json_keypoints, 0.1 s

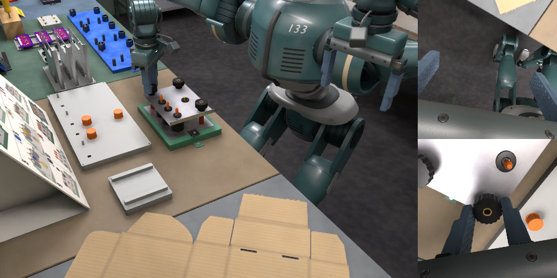R 364 -234 95, 0 0 -100, 88 48 0, 32. L 308 319 284, 0 0 -100, 0 -100 0, 110. Base. Camera 958 595 657, -57 -57 -60, -71 70 0
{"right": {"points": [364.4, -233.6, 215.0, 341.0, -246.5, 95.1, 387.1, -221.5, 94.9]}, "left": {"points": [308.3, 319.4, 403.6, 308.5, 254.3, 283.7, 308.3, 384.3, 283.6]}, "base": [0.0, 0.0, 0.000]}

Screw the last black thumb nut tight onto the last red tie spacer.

{"right": {"points": [363.9, -232.3, 215.0, 343.6, -232.9, 95.0, 384.9, -233.0, 95.1]}, "left": {"points": [308.4, 319.3, 403.5, 308.6, 254.2, 283.5, 308.5, 384.2, 283.4]}, "base": [0.1, 0.0, 0.000]}
